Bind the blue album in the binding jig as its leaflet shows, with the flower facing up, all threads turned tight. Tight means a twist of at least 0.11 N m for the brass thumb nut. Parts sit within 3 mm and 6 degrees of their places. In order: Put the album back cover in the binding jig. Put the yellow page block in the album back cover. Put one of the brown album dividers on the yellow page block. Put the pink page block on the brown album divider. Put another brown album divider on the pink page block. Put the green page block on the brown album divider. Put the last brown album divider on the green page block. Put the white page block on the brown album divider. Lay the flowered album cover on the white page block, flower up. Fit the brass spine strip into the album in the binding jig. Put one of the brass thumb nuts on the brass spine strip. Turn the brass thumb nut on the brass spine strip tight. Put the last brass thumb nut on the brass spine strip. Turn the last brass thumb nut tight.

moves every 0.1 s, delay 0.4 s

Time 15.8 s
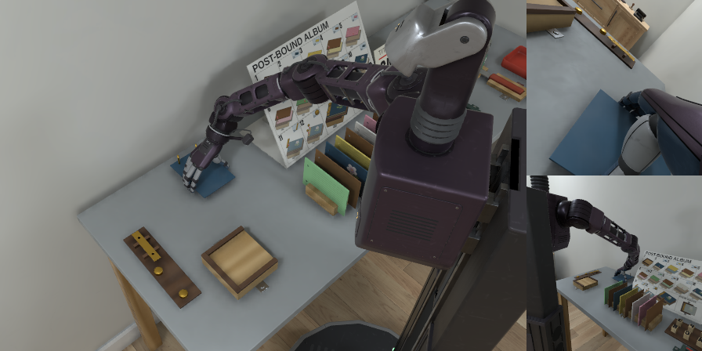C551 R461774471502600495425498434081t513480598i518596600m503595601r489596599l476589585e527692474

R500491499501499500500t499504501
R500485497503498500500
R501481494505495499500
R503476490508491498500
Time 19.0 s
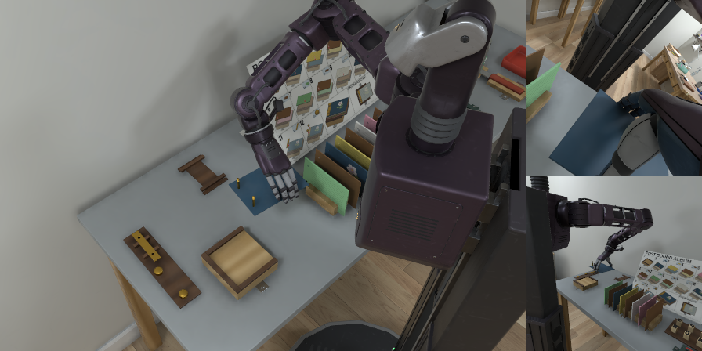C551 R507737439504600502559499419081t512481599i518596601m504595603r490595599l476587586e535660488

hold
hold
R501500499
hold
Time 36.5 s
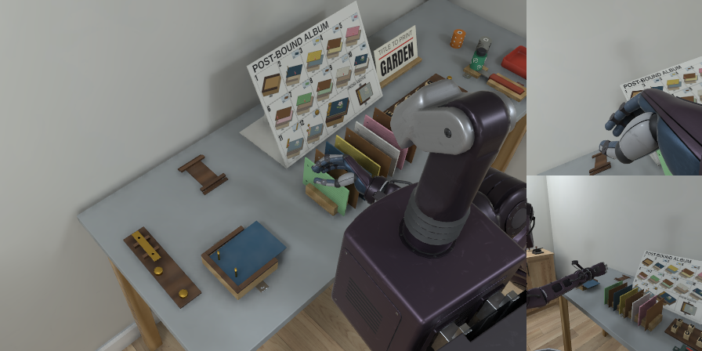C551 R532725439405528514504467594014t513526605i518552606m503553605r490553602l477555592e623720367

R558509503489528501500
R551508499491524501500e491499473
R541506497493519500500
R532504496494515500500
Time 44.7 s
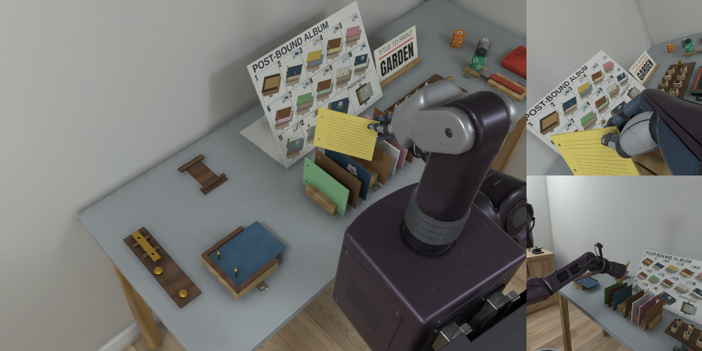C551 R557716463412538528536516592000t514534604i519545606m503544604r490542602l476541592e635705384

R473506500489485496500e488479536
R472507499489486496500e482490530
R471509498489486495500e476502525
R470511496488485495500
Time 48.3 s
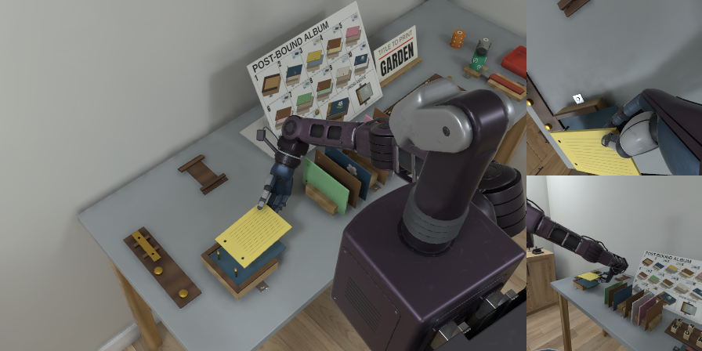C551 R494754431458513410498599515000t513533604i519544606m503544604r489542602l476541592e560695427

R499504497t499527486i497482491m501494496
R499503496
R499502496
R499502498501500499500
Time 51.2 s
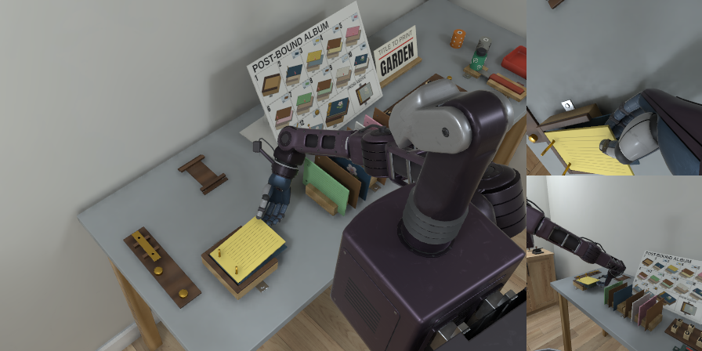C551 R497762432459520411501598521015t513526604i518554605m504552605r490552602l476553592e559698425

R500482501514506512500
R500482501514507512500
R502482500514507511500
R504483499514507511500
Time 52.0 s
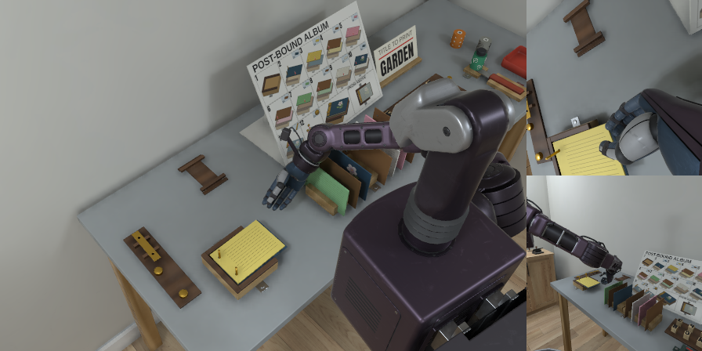C551 R500752437440536429481580556015t512526604i518553606m503553605r490553602l476554592e590691431

R513486494513509511500
R516486492513509511500
R519486492514510511500
R524488492514511510500
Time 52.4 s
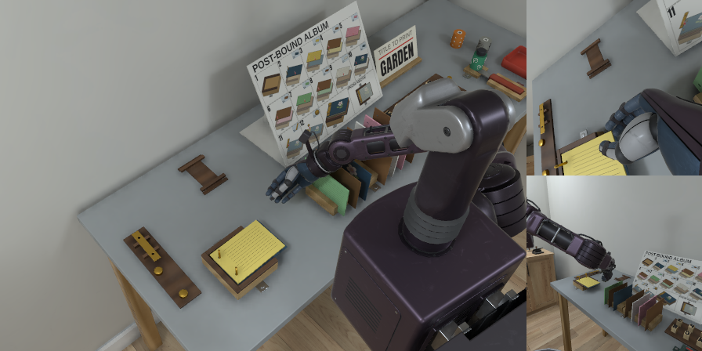C551 R504745437427539444477564574015t512526604i518553606m503553605r490553602l476554592e602689429

R528490492513512510500
R533492492512513508500
R537494491511514507500
R535497492509514505500
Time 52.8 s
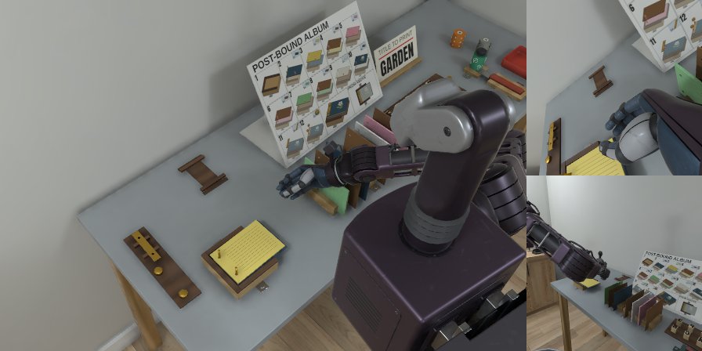C551 R511739434415536462480544587015t512526604i518553606m503553605r490553602l476554592e617696417

R532500493507513503500
R532503494506513501500
R534505495505514500500
R536507496505517499500e511508444
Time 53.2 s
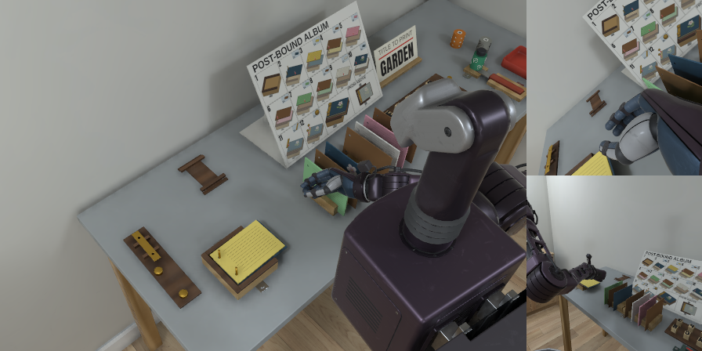C551 R527736431406531486495527596015t512526604i518553606m503553605r490553602l476554592e630703397

R538508498504520498500
R536510501503520496500
R531511504503520495500
R525512507503520495500
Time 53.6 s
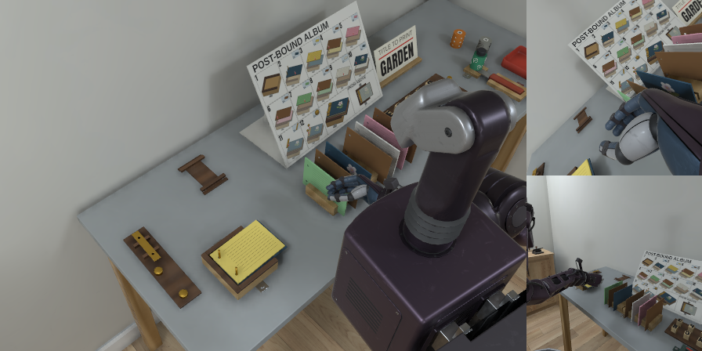C551 R539737429405531504511521597015t512526604i518553606m503553605r490553602l476554592e637706376

R521512509503521494500e480518467
R515512511503520494500
R511511513503520494500
R507510515503519494500
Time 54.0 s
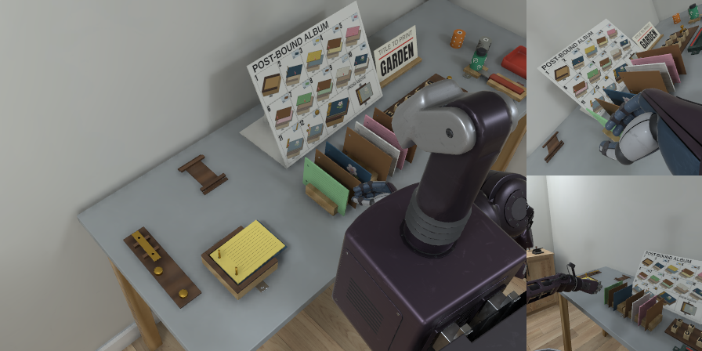C551 R553740431412535531538515591015t512526604i518553606m503553605r490553602l476554592e634710357

R503509515504517494500
R500507513503514495500
R499505510502511496500e476513498
R499503506501506498500e488506501
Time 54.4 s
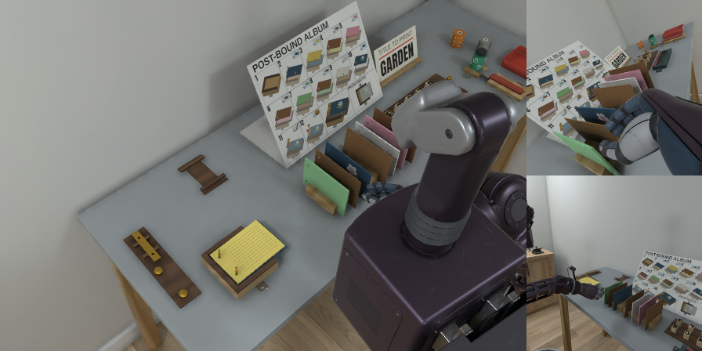C551 R559744437427540555563507578015t512526604i518553606m503553605r490553602l476555592e623719348

Re496502500
hold
hold
hold
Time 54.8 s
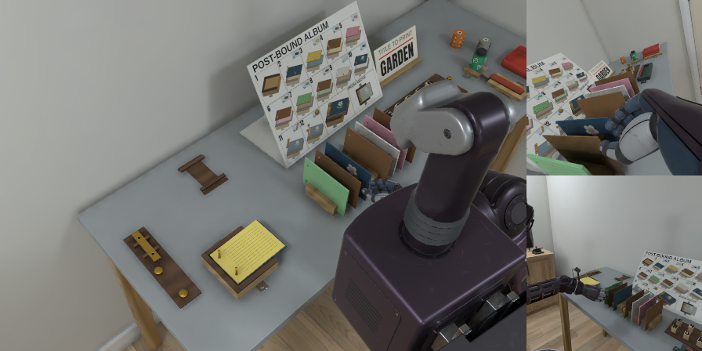C551 R560746442439541567574500567015t512526604i518553606m503553605r490553602l476555592e613724346

hold
R499500501
R499501501
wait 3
R494501505
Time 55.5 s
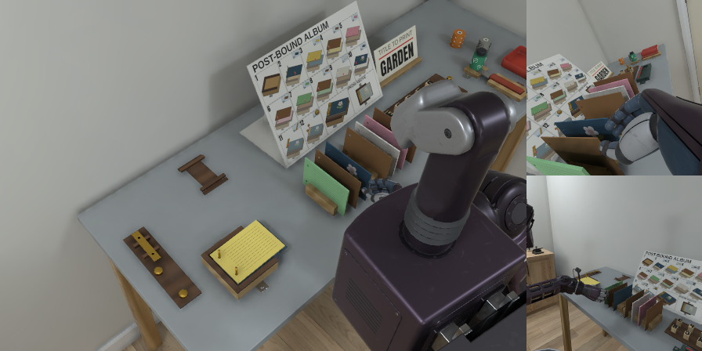C551 R560747442439541567574500567015t512526604i518553606m503553605r490553602l476555592e612724346

R489504510
R487505512
R487506512500500500500e490506512
R488507511e490506512
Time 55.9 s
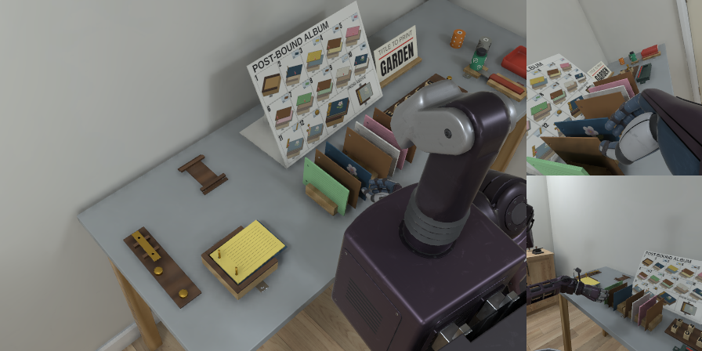C551 R558747444439541567574500567015t512526604i518553606m503553605r490553602l476555592e612725347

R489506510e490505511
R493504506e494503507
hold
R499500500
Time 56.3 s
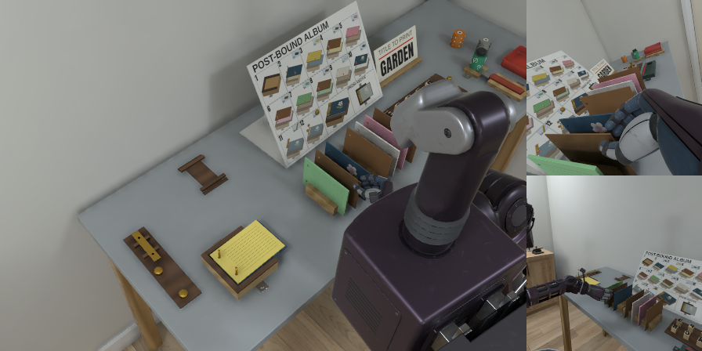C551 R554750448439541568574500567015t512526604i518553606m503553605r490553602l476555592e607728352

Rt500504500i500494500m500495500r500495500l500494500
hold
Ri500493500m500495500r500494500l501494500
Rt500504500i500493499m500495499r500494500l501494500
Rt500504500m500495500r500494500l500495500
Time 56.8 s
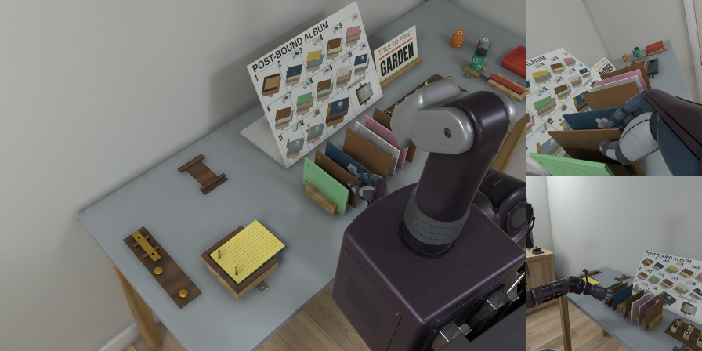C551 R553751450439541568574500567014t512526604i518552606m503553605r490553602l476554592e605729354

Rt500504500m500495500
Rt500501500i500499500m500501500r500494500l500496500
Rt501511495i499493497m500499498r500497499
Rt503522489i499488494m500496496r501496498
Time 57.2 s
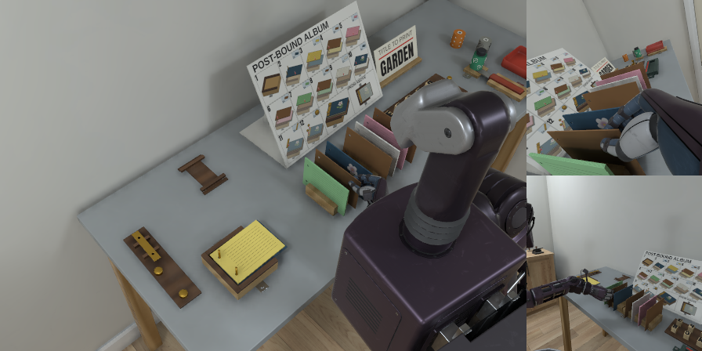C551 R553751450438541568574500567002t512530604i518544606m503546605r490546603l477546592e605729354

Rt504529484i498484492m500493496r501493497
Rt504527486r501494497
R499498500m501495498l500499500
R499489500r502493497
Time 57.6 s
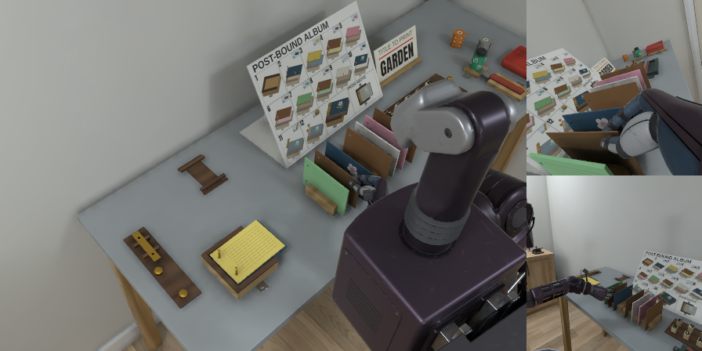C551 R553751450439541568574500567000t512532604i518542605m503544604r489543603l477542592e605729354

R498478500
R499466499r501494497e509498508
R499458500e511497512
R498456500501499501500e511496515
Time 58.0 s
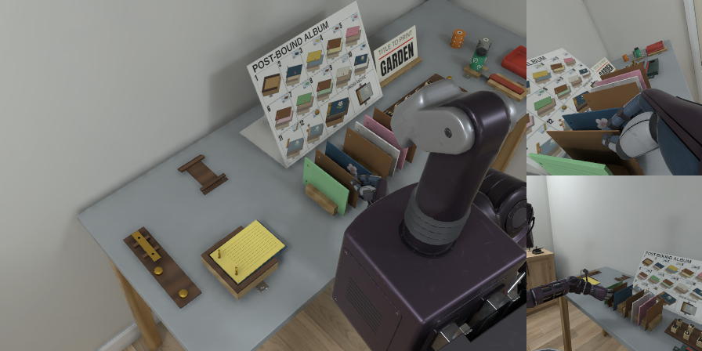C551 R553750450439541568574500567000t513533603i518542605m503543604r489543603l477541592e606729354

R497457502502497502500i497483491r501497499
R496464505504492505500
R494472507506487508500
R492477508505484509500
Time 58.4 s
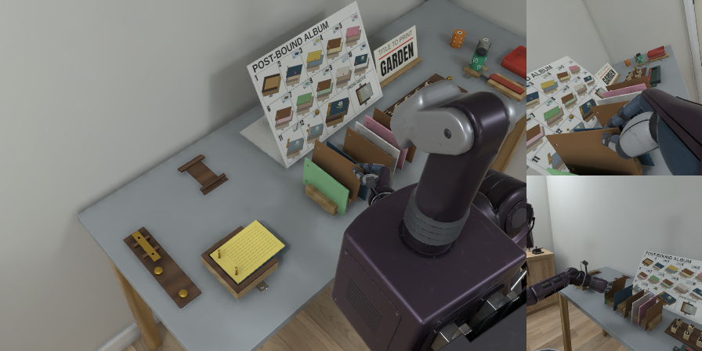C551 R553735450438541567574501567000t513534603i518543605m504542604r489540602l477541592e610727358

R489479508504483508500
R486482509503483508500e524481529
R484485510501483507500e522479533
R482488509498482506500t502525487i497482491r501496498e519478536
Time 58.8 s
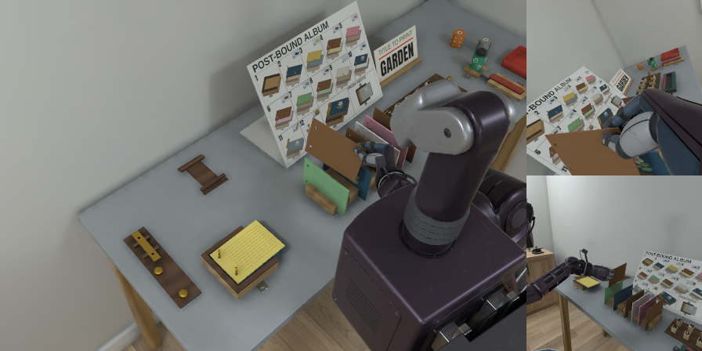C551 R550721452427531560564502577000t514534603i519543605m504542604r489541602l477541592e618723366

R481491508496483504500e516477536
R483495506495486503500
R484497505495488501500
R482501504493488500500
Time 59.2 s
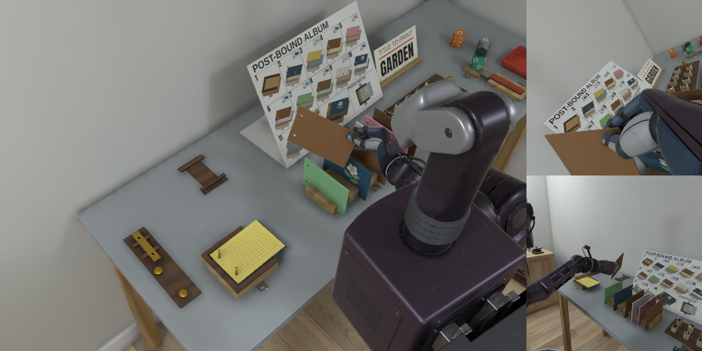C551 R544714455411521541543506590000t514534603i519543605m504542604r490541602l477541592e626715379

R479502504491486499500
R477505504489486498500
R476508503488486496500
R476511501487486495500i498481490r500498499
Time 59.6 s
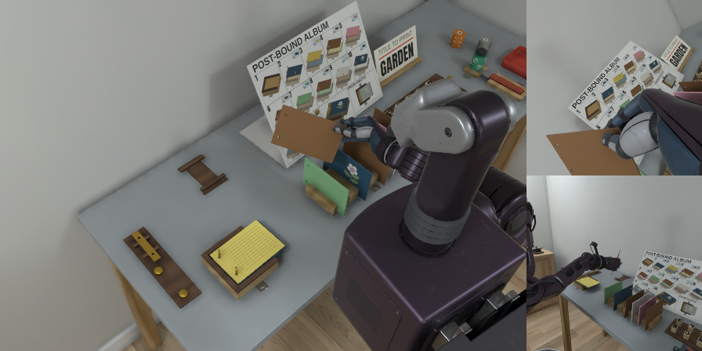C551 R537712457404520521524513596000t513534603i518543606m504542604r490540602l477541592e630707392

R477513500486487494500
R478514500486487494500
R479515499486487493500
R480517498486488492500
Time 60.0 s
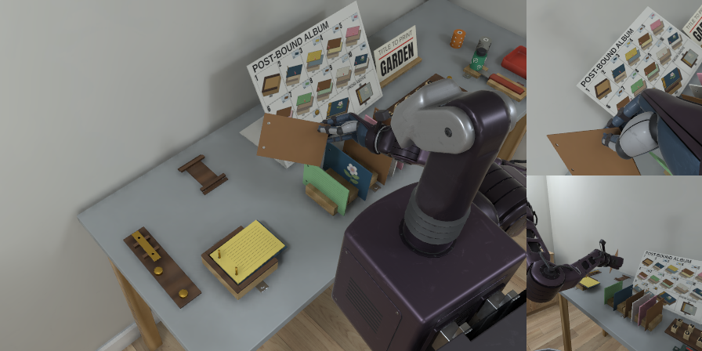C551 R527714458403524498505529596000t513534603i518543606m504542604r490540602l477541592e628696408

R480518496486489492500
R480518494486489492500
R481518493486488492500
R482519493486488492500
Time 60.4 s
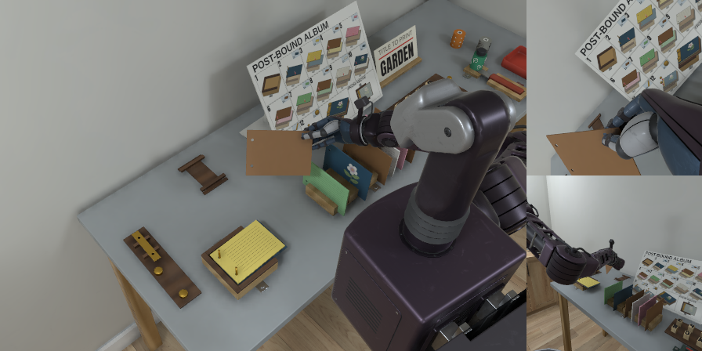C551 R519721457407529475492548588000t513534603i517543605m504542604r489540602l477541592e620688420

R482520492486489492500
R483520491487489491500t501524488r501497499
R485521489487489491500
R486521489487489491500
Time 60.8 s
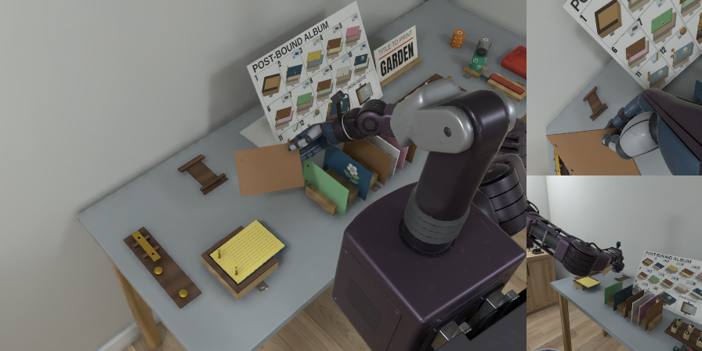C551 R511729455417532455485566574000t513534603i517543605m504542604r489540602l477541592e609690425

R487522488487489491500
R489522486487489492500
R490522485487490492500
R492520485488491493500
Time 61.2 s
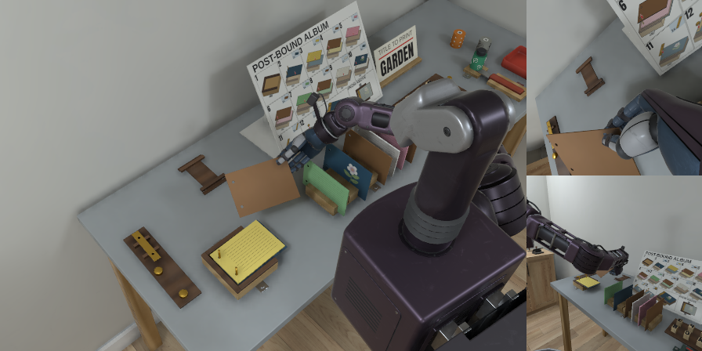C551 R505738451429530436483581557000t513534603i517543605m504542604r490541602l477541592e595694428

R494518486490491493500
R496516486491491494500e467500498
R496516485491492495500e467498497
R497514486492493495500e468498495
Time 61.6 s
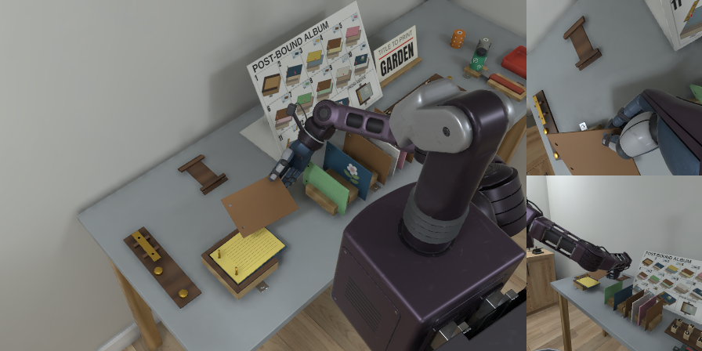C551 R501747445443523421485592537000t513534603i517543605m504542604r490541602l477541592e579697428

R498512488494494496500e470498494
R499507492e482499496
R500502496499499499500e492499498
Re498500499
